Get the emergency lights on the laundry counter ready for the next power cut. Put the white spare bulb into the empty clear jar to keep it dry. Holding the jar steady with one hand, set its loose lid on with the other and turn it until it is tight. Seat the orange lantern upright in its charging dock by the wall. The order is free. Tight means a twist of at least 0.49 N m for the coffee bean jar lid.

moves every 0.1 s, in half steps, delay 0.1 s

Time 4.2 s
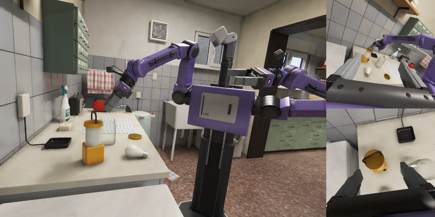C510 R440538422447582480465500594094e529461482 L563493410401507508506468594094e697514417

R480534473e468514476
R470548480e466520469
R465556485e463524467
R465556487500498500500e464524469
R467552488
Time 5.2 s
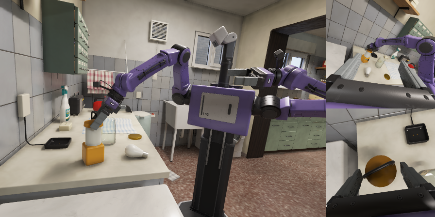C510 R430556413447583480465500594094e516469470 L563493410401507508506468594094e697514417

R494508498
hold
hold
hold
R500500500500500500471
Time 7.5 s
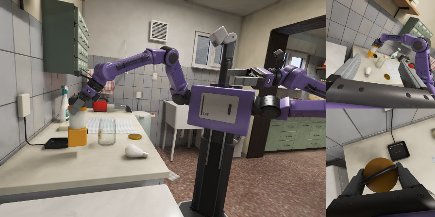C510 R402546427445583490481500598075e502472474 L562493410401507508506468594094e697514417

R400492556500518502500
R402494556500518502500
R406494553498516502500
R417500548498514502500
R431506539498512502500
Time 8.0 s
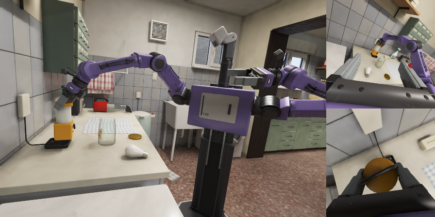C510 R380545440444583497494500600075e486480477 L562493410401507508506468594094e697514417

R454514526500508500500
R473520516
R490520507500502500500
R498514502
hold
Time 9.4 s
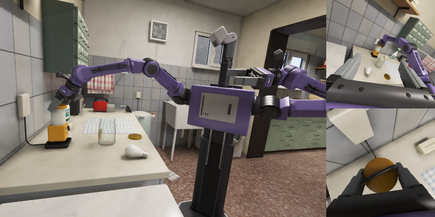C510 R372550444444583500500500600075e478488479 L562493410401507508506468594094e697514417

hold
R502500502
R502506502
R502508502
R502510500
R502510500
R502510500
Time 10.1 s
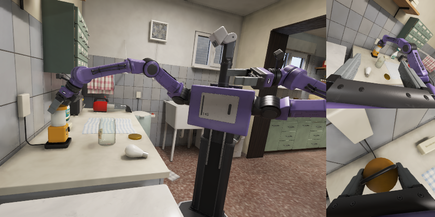C510 R372552445444583500500500600075e478488478 L562493410401507508506468594094e697514417

R502510500
R502510500
R502510502
R502510502
R502510502
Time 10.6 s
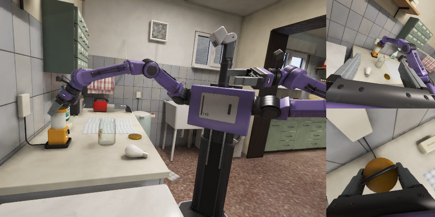C510 R372555444444583500500500600075e478489478 L562493410401507508506468594094e697514417

R502510500
R502510500
R502508500
R502496500
hold
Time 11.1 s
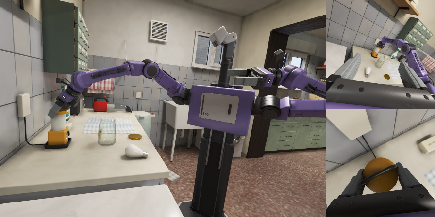C510 R372557444443582500499500600075e477490477 L563493411401507508506468594094e697514417

R500498500
hold
hold
hold
R500500500500500500519
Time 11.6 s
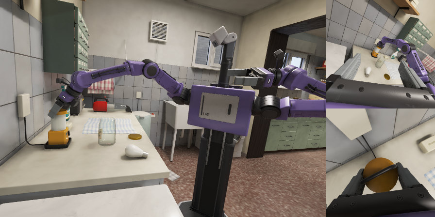C510 R372557444444583500500500600075e477490477 L563493410401507508506468594094e697514417

hold
hold
hold
R500500502
R504494502
R508488501
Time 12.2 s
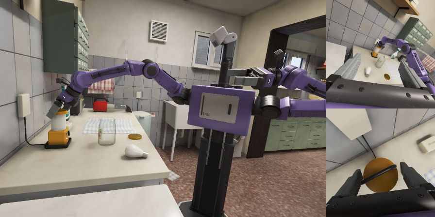C510 R372557444444583500500500600094e477490477 L563493410401507508506468594094e697514417

R518474501
R528460500
R538444499
R546434500
R556434502
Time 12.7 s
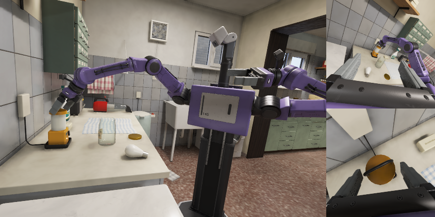C510 R376551444444583500499500600094e482484478 L562493410401507508506468594094e697514417

R569440505
R585456510500498498500
R602472516
R616488525e599438514
R627500534502498498500e608442518
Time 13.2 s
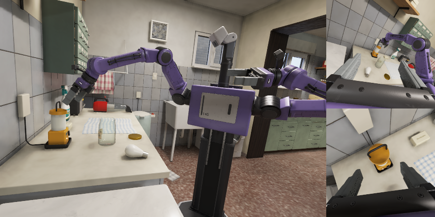C510 R392539446444583499499500600094e496470481 L562493410401507508506468594094e697514417

R632510542e610450524
R632516546502498496500e609458532
R630518550e607466534
R626520551500498496500e607474538
R612524550e593482535
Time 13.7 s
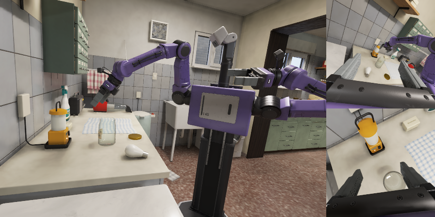C510 R420540454444583498497500600094e520459486 L563493410401507508506468594094e697514417

R592532543e576494522
R559538532e544500505
R530544520
R505540510
R492532503
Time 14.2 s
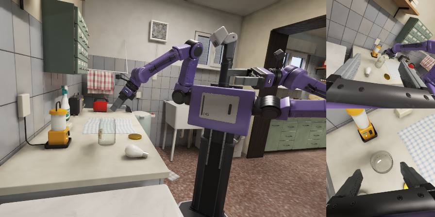C510 R438547463445583498497500600094e535457490 L563493411401507508506468594094e697514417

R492518501
hold
hold
R500500500
hold
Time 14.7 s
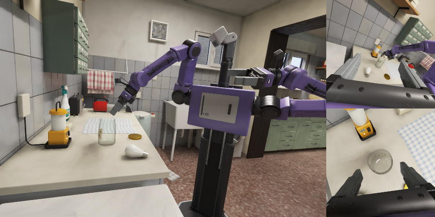C510 R437551463445584498497500600094e532458488 L563493410401507508506468594094e697514417

hold
hold
hold
R498500500
hold
hold
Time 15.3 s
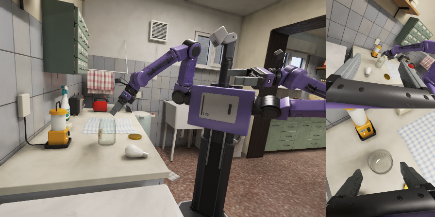C510 R437551463445584498497500600094e532458488 L563493411401507508506468594094e697514417

hold
hold
R498506500
R494512498
R488522499
R482530499
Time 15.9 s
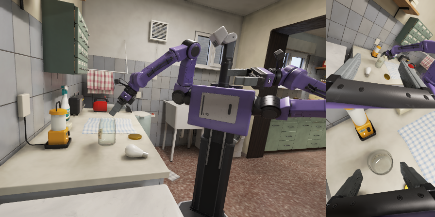C510 R436552463445584498497500600094e531458488 L563493411401507508506468594094e697514417

R476536500
R474540498
R472542498
R474542498
R476536500
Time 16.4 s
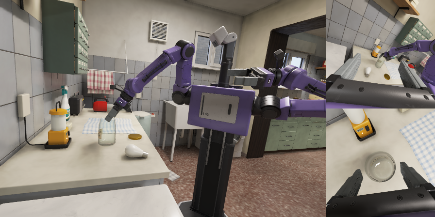C510 R431561463446584498497500600094e523460483 L563493410401507508506468594094e697514417

R480532500
R486522501
R490516499
hold
hold
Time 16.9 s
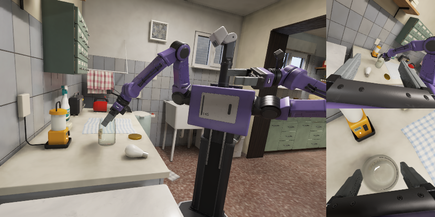C510 R427567462445584498497500600094e516463480 L563493411401507508506468594094e697514417

hold
R500500502502500500476
hold
R500500500
hold
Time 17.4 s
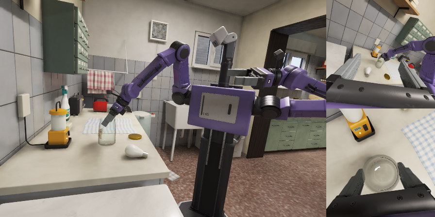C510 R427567462445584499497500600081e516463479 L563493411401507508506468594094e697514417

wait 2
R500492500 L493506492
R500482500500498500500 L485514483498500498500
R499468492500494500500 L469530466494502496500
R499460484500488500500 L454544453490504497500
R496456468500476500500 L437560441486504497500
R493460454500464498500 L425572436484506495500e431492433
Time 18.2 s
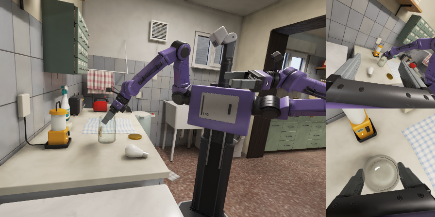C510 R427563461446584497494499600081e517461482 L558498406401509509506471595094e693511414

R491468438498452498500 L415580436483506493500e422510426
R493476428498444500500 L409584443483506493500e414522426
R500478420498442500500 L406586449484506495500e408532431
R507478413498440500500 L406588455484506495500e407534439
R521474408498442500500e434508561 L407588459484506495500e406538447
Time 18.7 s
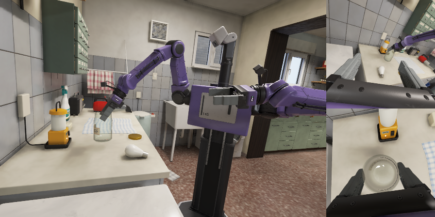C510 R425556448451584479460500591081e509458495 L539515393402514513510482598094e676513399

R531476401498442500500e428516560 L405590465484504495500
R542474398498444500500e432522553 L403590469484504495500
R554474398498444500500e429530546 L404590473484506495500
R568472398498446500500e431536537 L412582477486506495500
R581472400498448500500e428542528 L422572480488504497500
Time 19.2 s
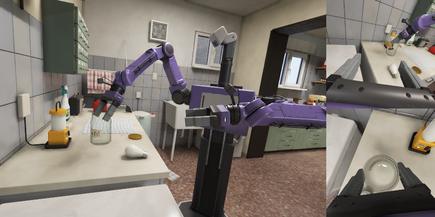C510 R432551427465584460424500565081e495462507 L518534385403519516515494599094e654522389

R591474403498452500500e431546515 L443552486492502499500
R597476406498454500500e434550503 L461536491494502498500
R602476412498458500500e441550490 L482520495
R608478418500460500500e448550478
R610480421500464500500e459546467
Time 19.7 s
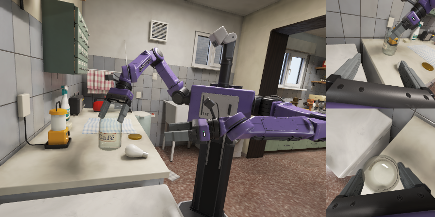C510 R451546405481584450406499534081e480471510 L505546382404522517518500598094e641529387

R613482425498466498500
R607484432498468498500
R596486441498472498500
R575490456500478500500
R552492472500486500500
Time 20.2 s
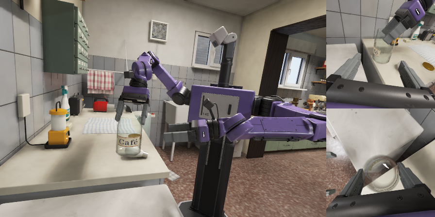C510 R474542389495584446400500509081e476477500 L505546382404522517518500598094e641529387

R529496486
hold
hold
hold
L494502500
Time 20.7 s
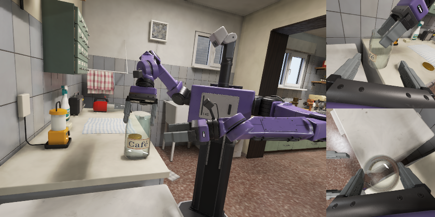C510 R481542385498584446400500503081e478477496 L505546382404522517518500598094e641529387

L484506503
L470512506
L457518509
L445522510
L439524511
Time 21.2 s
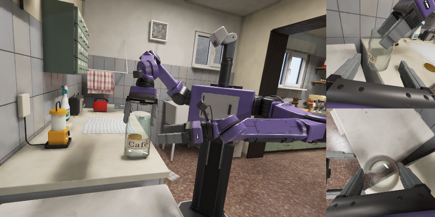C510 R481542385498584446400500503081e478477496 L500548383404522517518500598094e637531387

L437524511
L439522511
L439520511
L441516511
L445514510
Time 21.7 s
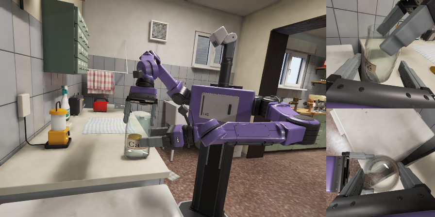C510 R481542385498584446400500503081e478477496 L486554386404522518518500598094e623535389

L453510510
L464508507
L476504504
L488502503
hold
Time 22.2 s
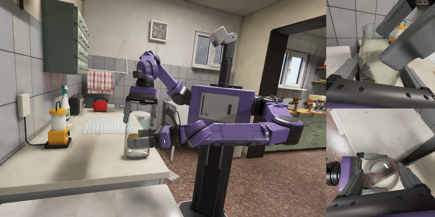C510 R481542385498584446400500503081e478477496 L477556387404522517518500598094e613537393

hold
hold
L500500500500500500481
hold
hold
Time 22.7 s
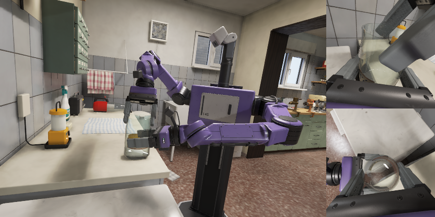C510 R481542385498584446400500503081e478477496 L477556387404522517518500598089e612537393

hold
hold
hold
R502498500500500498513
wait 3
R500496504
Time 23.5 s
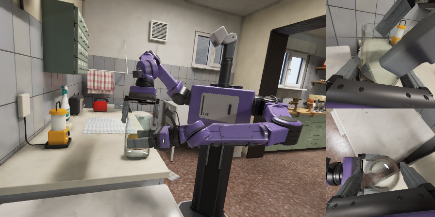C510 R481541385499584446400500503094e478477496 L477556387404522517518500598089e612537393

R501490508
R501478516
R502462526
R501450536e485502541
R497442542500502500500e480508548
